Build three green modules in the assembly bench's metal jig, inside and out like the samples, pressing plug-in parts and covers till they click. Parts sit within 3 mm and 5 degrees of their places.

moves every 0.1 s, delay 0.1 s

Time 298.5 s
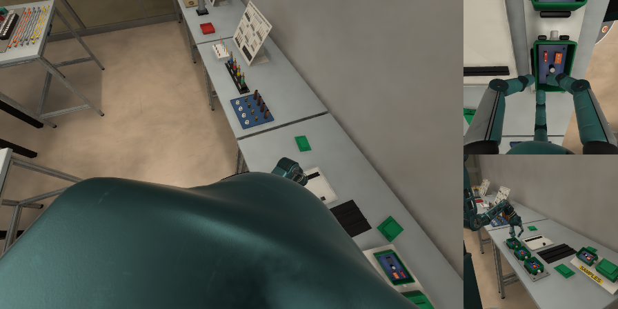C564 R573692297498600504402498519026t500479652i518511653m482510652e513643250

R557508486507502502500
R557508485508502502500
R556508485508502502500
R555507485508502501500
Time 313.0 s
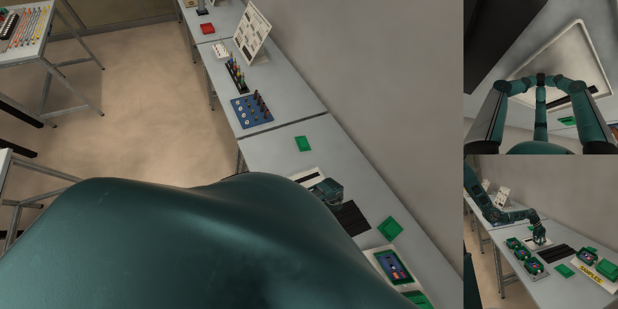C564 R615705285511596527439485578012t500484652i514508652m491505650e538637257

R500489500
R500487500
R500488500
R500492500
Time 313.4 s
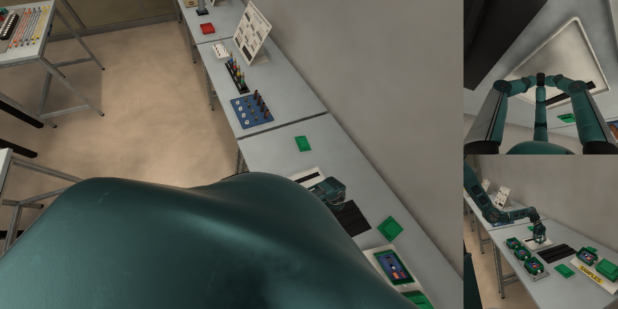C564 R615702284512596527439485578012t500484652i514508652m491505650e537637257

hold
R500499500
hold
Ri494495497
R498499499500499500500i494495497
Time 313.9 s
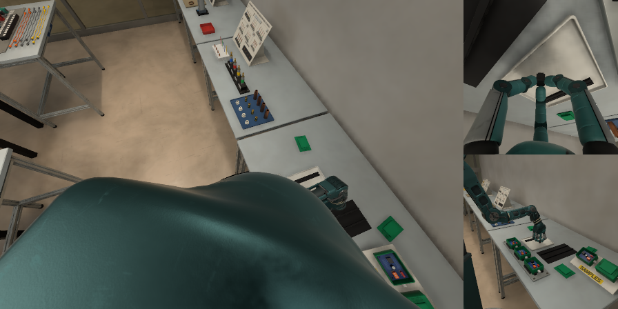C564 R615699284511596527439485578012t500484652i514508652m491505650e537637256

R494498496500497500500i494495497
R485495491501492500500i495495497
R474490484501485500500i495495497
R464487478502479499500i495495497
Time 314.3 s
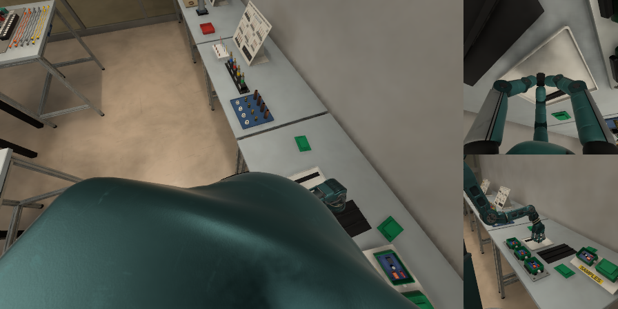C564 R611698282509595528433485573012t500484652i514508652m491505650e534639254

R458486474502475499500i495495497
R455488473503474500500i495495497
R455492473503474500500i495495497
R458498475502475500500i495495497m500499499
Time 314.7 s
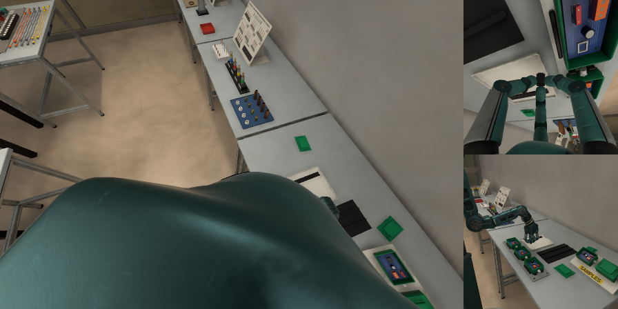C564 R593692272499594533412484545012t500484652i514508652m491505650e517643246

R463503477501477501500t500506497i495495497
R471508482501482501500i495495497
R482513489501488500500i495495497
R492514495t500505498i495495498
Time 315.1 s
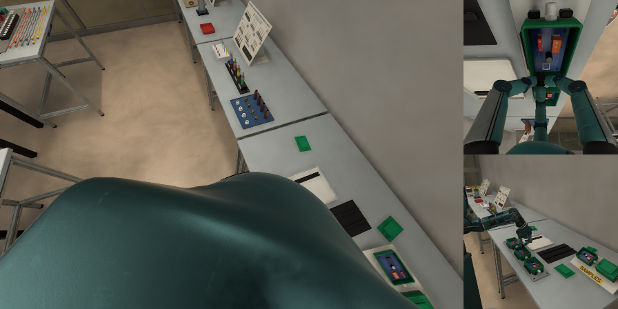C564 R579694263489594533403483517012t500484652i514508652m491505649e503644243

R497512498500498501500i495495497
R500507500i495494497
Ri494494496
Ri495494497
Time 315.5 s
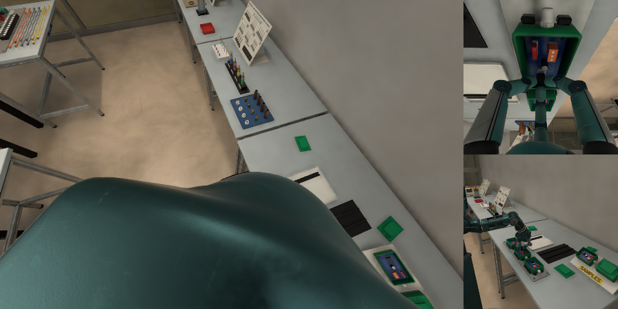C564 R577698262488593533402482513012t500484652i514508652m491505649e501644243

Ri495494497
Ri495494497
Ri495494497
Ri495494497m499500500
Ri495494497
Ri495494497
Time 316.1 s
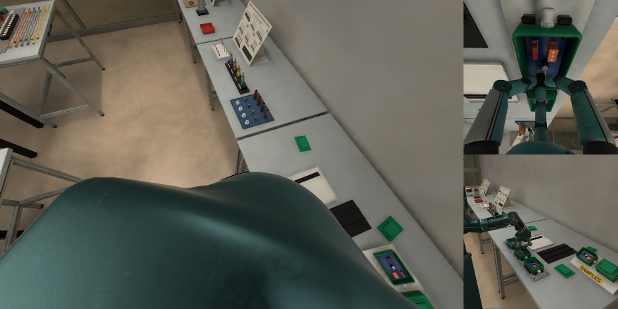C564 R577698262488594533402482513012t500484652i514508652m491505649e501644243

Ri495495497m501499500
Ri495495497
Rt500506497i495495497
R499501500i495494497m500500501
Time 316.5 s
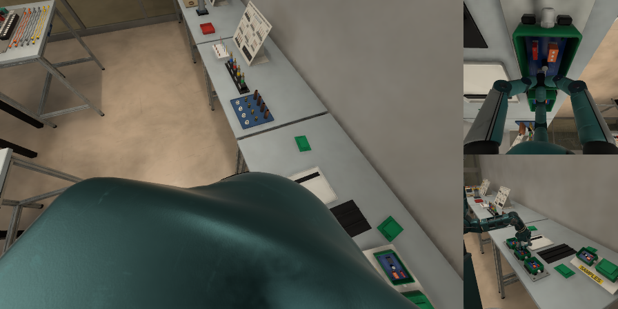C564 R577698262488594533402482514012t500484652i514508652m491505649e501644243

R498503499499501500500i495494497
R498504500t500505498i495494497
R499503501i495494497m500500499
R499503501i495494497
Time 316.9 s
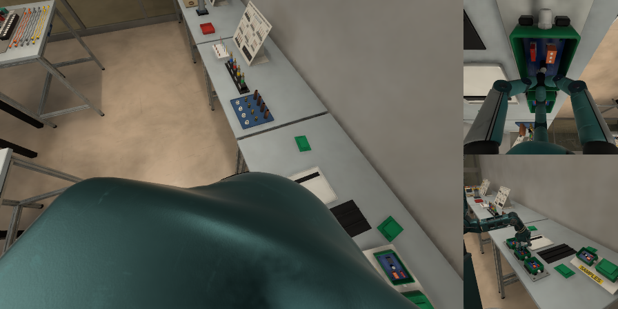C564 R577699262488594533403483514012t500484652i514508652m491505650e501644243

R500503500i495494497
Ri495494497
Ri495494497
R500500500i495494497
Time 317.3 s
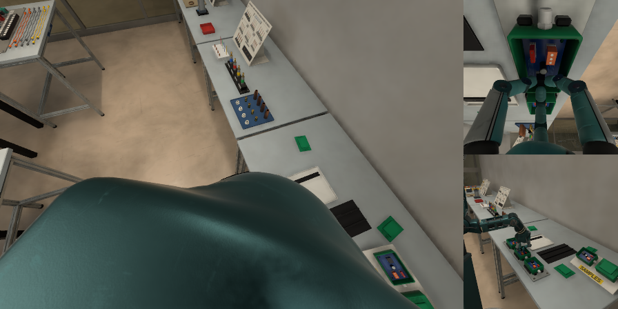C564 R577700262488594533403483514012t500484652i514508652m491505649e501644243

Ri495494497
Ri495494497
Ri494495497
Ri494495497
Ri495495497
Ri495495497
Ri494495497
Ri494494497
Ri494495497
Rt500503499i497497499
Rt500501500i500500499
Rt500499500i501501500m499501500
Rt500498500i501501500m498501500
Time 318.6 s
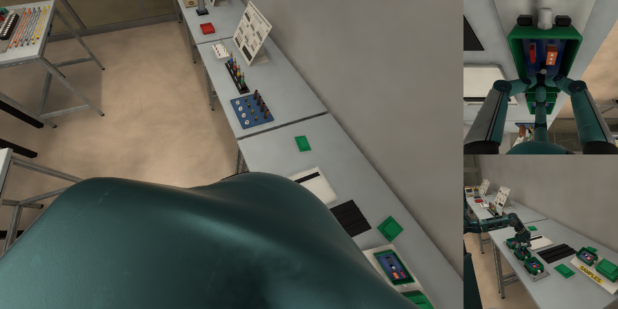C564 R577700262488594533403483515013t500483653i515508652m491505649e501644243

Rt500497500i502501500m497502501
Ri502501500
Ri502501500m498501500
Ri502501500
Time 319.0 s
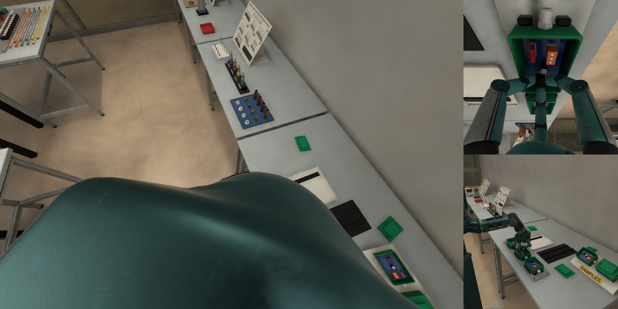C564 R577700262488594532403483515018t500481653i516509652m488507650e501644243

R500499500i503501500
R499498500
R499497500
R500495500
R500494500m499501501
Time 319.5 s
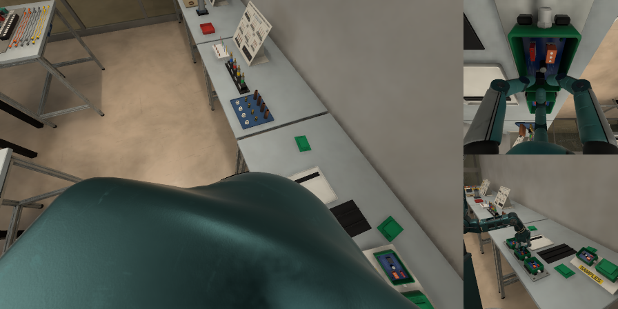C564 R577699262488594532403483515020t500480653i518510652m488507649e500644243

R500493500t500499500m497502502
R500495500m496502502
R500497500m496502502
hold
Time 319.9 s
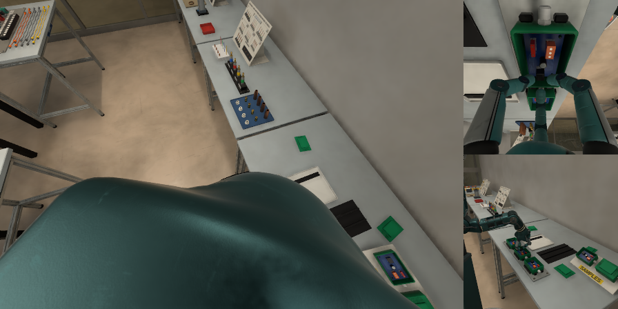C564 R577697262488594532403483515023t500479653i518511652m485509651e500644243

Rm498501501
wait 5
R500500500498500499500t500506499i496498500m504498500
R500500500496500498500t500506499
R500500501493500498500t500505500
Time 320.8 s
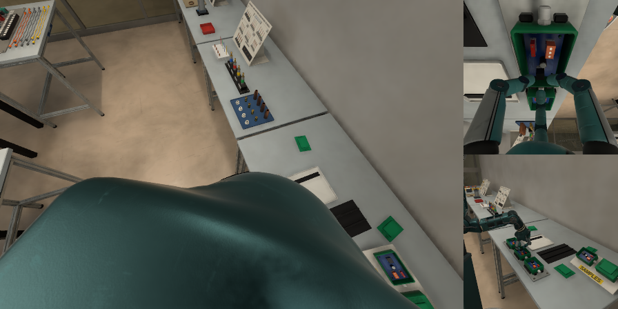C564 R577697262489594532403483515023t500480653i518510652m483510652e500644243

R500500501492500497500t500504500i496498500m504498500
R500500501491500497500t500504500i496498500m504498500
R499500500491500497500t500504500i496498500m504498500
R500500501491500497500t500504500i496498500m504498500
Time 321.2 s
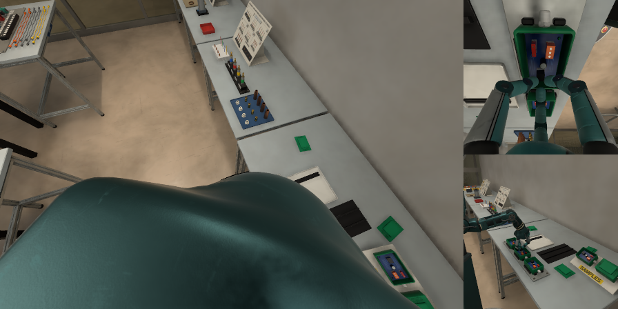C564 R577697262492597521402489516012t500487652i513508652m488507652e499643242

R500500501491500497500t500504500i496498500m504498500
R500499501491500497500t500504500i496498500m504498500
R500499501492500497500t500504500i496498500m504497500
R500500501493500497500t500504500i496497500m504497500
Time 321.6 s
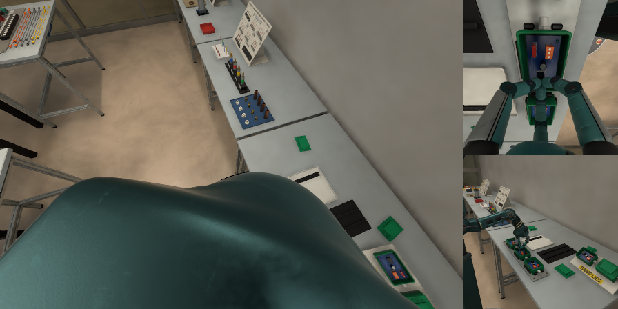C564 R577697262496600508402495517002t500492652i509505652m492505653e499643241

R500501500495500498500t500501499i499499499m502499499
R500503500497500499500t500505498i494497497m506496497
R500506500m507496496
R500508500
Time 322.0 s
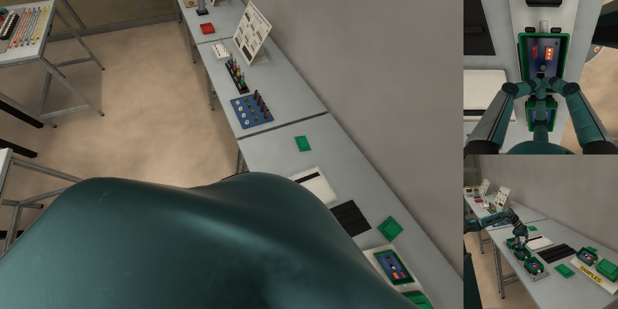C564 R577697262500600500402500518000t500492653i508504653m493504653e499643240

R500509500t500505498
R500512500t500510495i488493493m513493493
R499514500t500516491i481489487m520489487
Rt500518490i479488485m522487485
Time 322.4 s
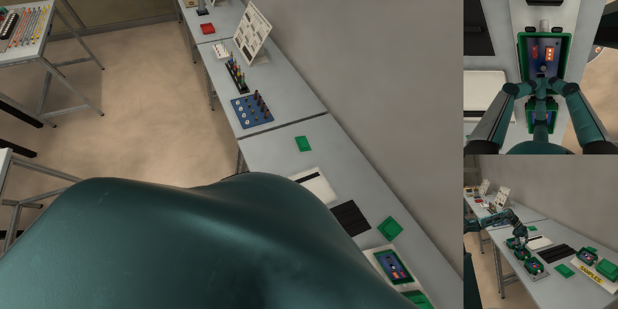C564 R578699262501600500402501517000t500493653i507504653m493504653e500643241

Rt500517490
R499513500
hold
Rt500516491m521488486
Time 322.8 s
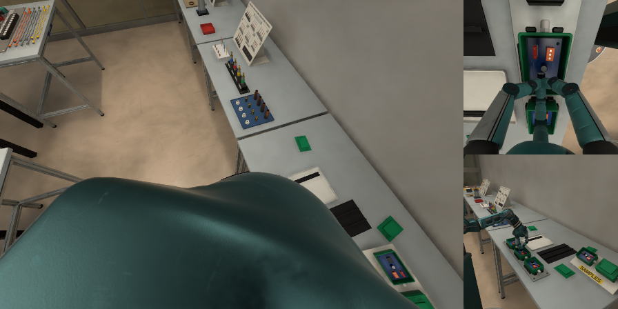C564 R578699263501600500402501517000t500494652i506504652m494503652e500643241

R499508499t500504495i491495492m509495492
R499502499t500482500i513507499m488507499
R499491499t500469501i527516501m472516501
R500478500t500472502i528516502m472516502
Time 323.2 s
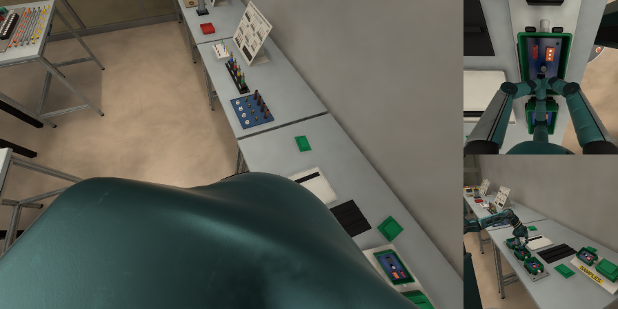C564 R577699262500600500402500518000t500491651i507504650m493504651e499643240

R499476500t500479500m479512501
R499483500t500491500
hold
R501498500t500499500
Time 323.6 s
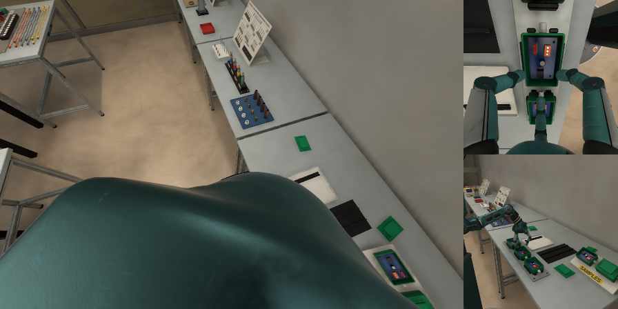C564 R577691262500600500402500518062t500460652i534520652m466520652e500643241

hold
hold
B500500499
B504500494
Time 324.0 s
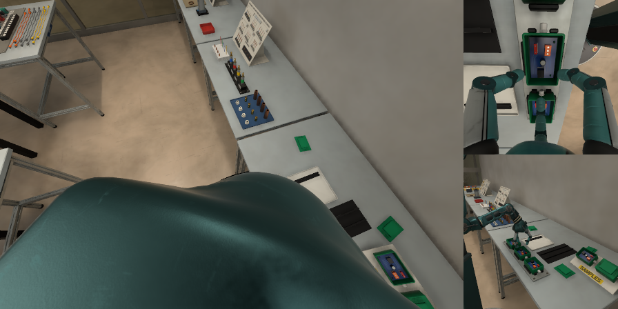C564 R577690262500600500402500517065t500459652i535520652m465520652e499643240

B510500484
B518499469
B526499452
R502501502 B533498439
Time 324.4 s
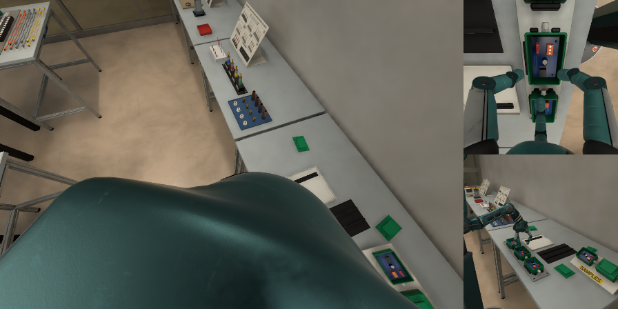C564 R577690262500600500402500518065t500459652i535520652m465520652e500644242

B539497427
B544496419
B548495414
B551494410
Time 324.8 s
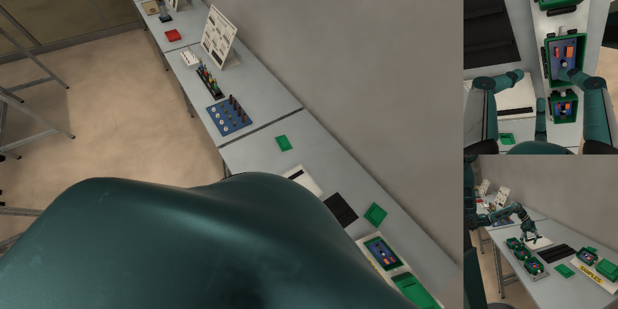C564 R577690262500600500402500518065t500459652i535520652m465520652e500643241

B554493409
R501501500 B554493411
B553493415
B551494420
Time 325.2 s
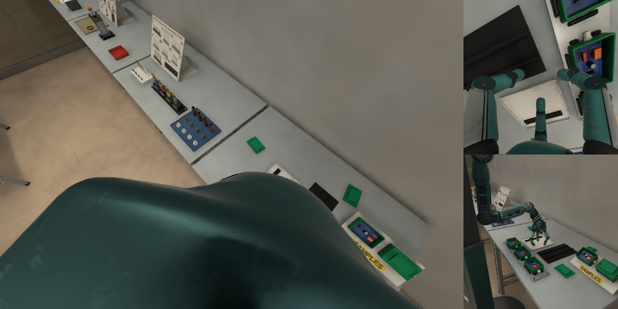C564 R577690262500600500402500518065t500459652i535520652m465520652e500643240

B549494427
B544495435
B539495444
B532496455
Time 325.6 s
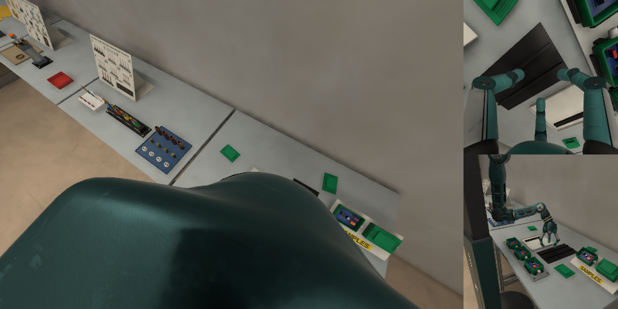C564 R577691262500600500402500518065t500459652i535520652m465520652e499643240

B525497466
R499499499 B518497478
B510497487
hold
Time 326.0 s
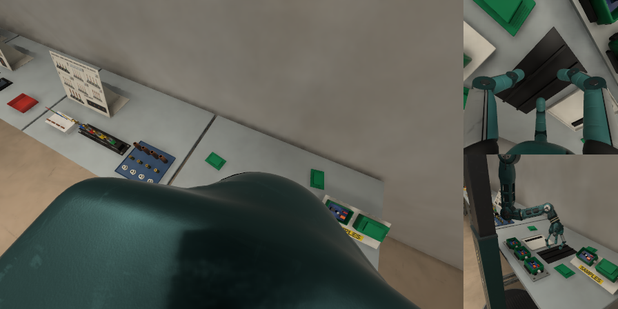C564 R577691261499600500402499518065t500459652i535520652m465520652e499643240

hold
hold
hold
hold
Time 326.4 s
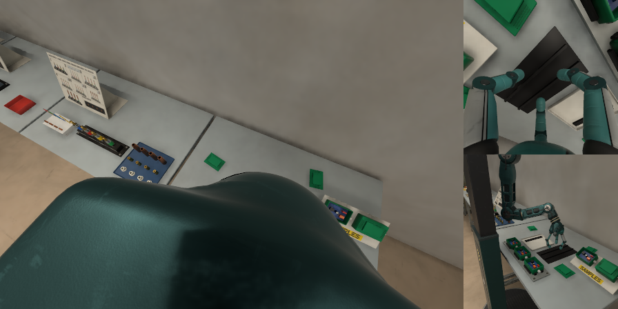C564 R577690262500600500402500518065t500459652i535520652m465520652e500643241

hold
hold
hold
R503498503500499500500 B500500500
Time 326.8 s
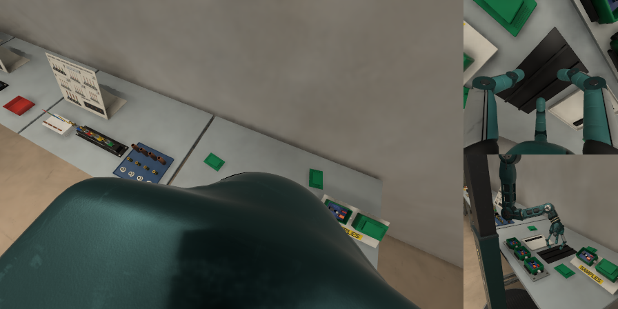C564 R577691262500600500402500518065t500459652i535520652m465520652e499643240

R507496508500498500500
R516492517500495500500
R524489525499493501500
R530486530499491501500
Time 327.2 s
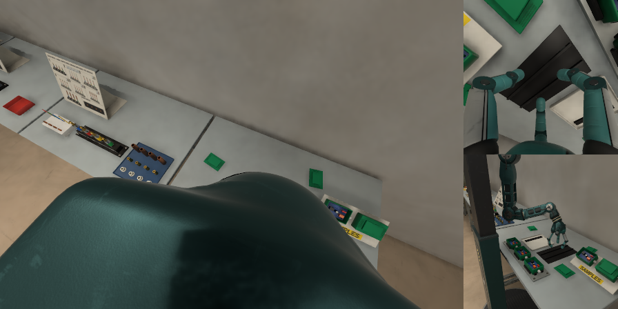C564 R580689265500600500401500514065t500459652i535520652m465520652e504644242

R532485533499490501500
R532484534499490500500
R533484535499490500500
R534488536500490500500
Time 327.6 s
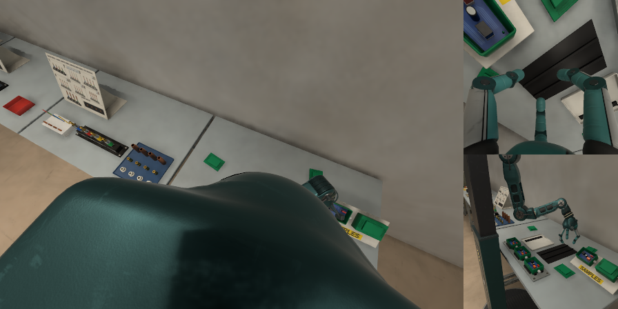C564 R593683279499600498400499501065t500459652i535520652m465520652e520643250

R536492538500489500500
R537499538499489500500
R536507538499489500500
R531521532500490500500
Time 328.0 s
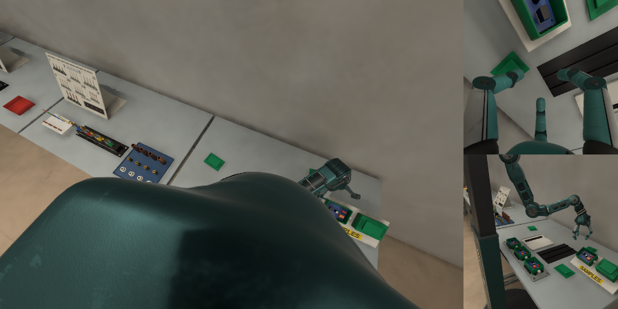C564 R608680294498600496401498485065t500459652i535520652m465520652e536637261

R525532526500492500500
R517539518500495499500
R510540511500497499500
R504531505501498499500
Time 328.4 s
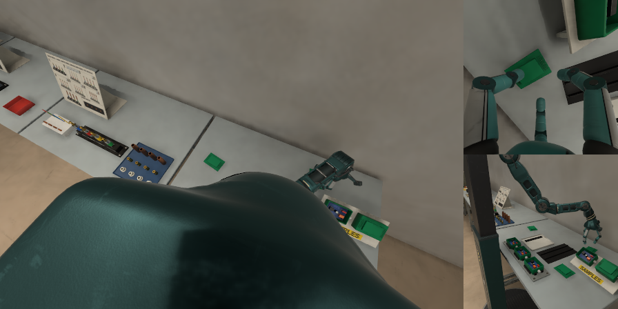C564 R619691305498600494404496474065t500459652i535520652m465520652e547629269

R501519501
R500509500
hold
hold
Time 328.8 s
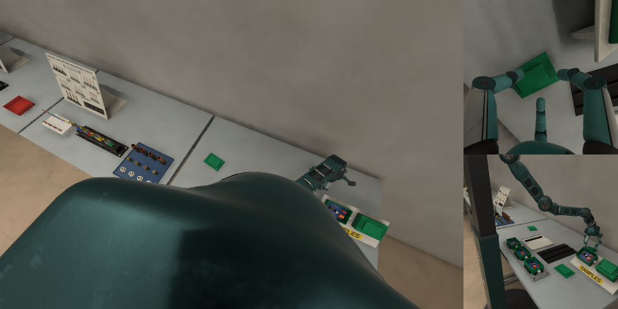C564 R620700307498600495404497472065t500459652i535520652m465520652e550627270

hold
hold
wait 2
R500504500
R501509500
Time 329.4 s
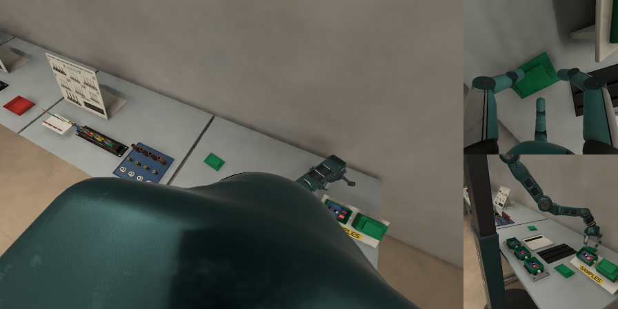C564 R620700307499600495404497472065t500459652i535520652m465520652e549627270

R501514500
R501517500
R501514500
R501508500
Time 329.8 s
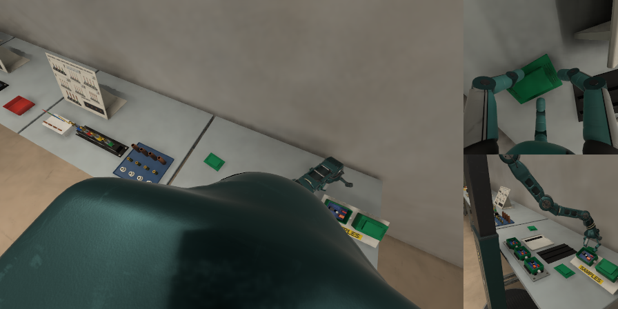C564 R620706307498600495404497472065t500459652i535520652m465520652e552626272

hold
R499502500m500500501
hold
hold
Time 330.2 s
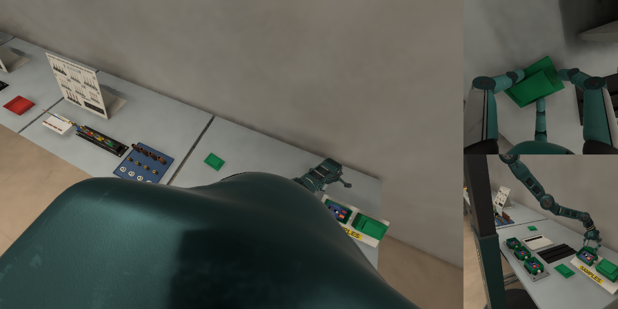C564 R621707307499600495404498472064t500459652i535520652m465520652e553625272

Rt500505500i496498500m504498500
hold
Ri496498500
Rt500504500i496498500m504498500
hold
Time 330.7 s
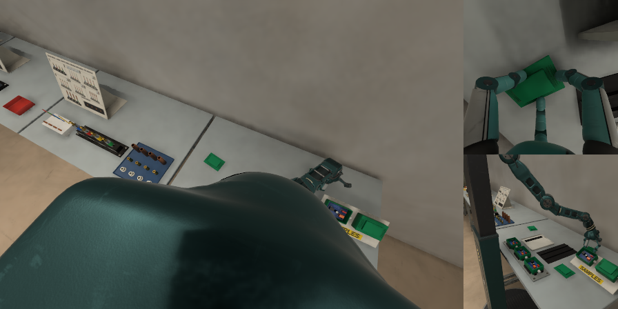C564 R621707307499600496404498472057t500464652i531518652m467519652e553625272

Rm504498500
Ri497498499
Rt500505498i494496498m507496498
hold
Rt500506498i495497498m507496498
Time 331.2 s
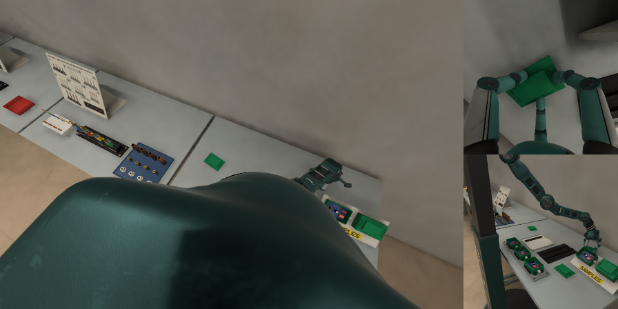C564 R621707307499600496404498472052t500465652i527516652m468518652e553625272

Rt500506499i497498499
hold
hold
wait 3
R499501499
